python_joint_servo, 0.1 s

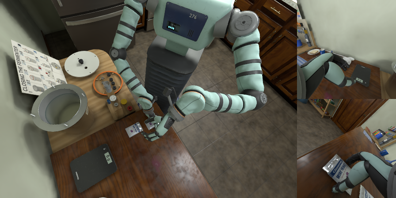R joints 48 15 -79 68 48 -37 31, 421 61 14, 0 0 -100, 56 83 0, 74, tips 13 -4 104, 18 82 105, 3 83 105. L joints 55 44 -44 105 58 -69 115, 561 59 363, 18 -68 -71, -97 -26 1, 32, tips 13 -17 105, 18 -61 105, 4 -62 105. Torso joints 355. Base. Camera 686 90 868, -42 -13 -90, -44 90 7
right.servo_j([0.840, 0.259, -1.381, 1.191, 0.835, -0.653, 0.536])
right.gripper.move(0.074)
right.move_thumb(0.013, -0.004, 0.104)
right.move_index(0.018, 0.082, 0.105)
right.move_middle(0.003, 0.083, 0.105)
left.servo_j([0.959, 0.766, -0.776, 1.830, 1.020, -1.211, 2.014])
left.gripper.move(0.032)
left.move_thumb(0.013, -0.017, 0.105)
left.move_index(0.018, -0.061, 0.105)
left.move_middle(0.004, -0.062, 0.105)
torso.move(0.355)
base.move(0.000, 0.000, 0.000)

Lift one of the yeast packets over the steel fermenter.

right.servo_j([0.840, 0.259, -1.381, 1.194, 0.835, -0.656, 0.538])
right.gripper.move(0.068)
right.move_thumb(0.013, 0.000, 0.104)
right.move_index(0.018, 0.078, 0.105)
right.move_middle(0.003, 0.079, 0.105)
left.move_index(0.018, -0.062, 0.106)
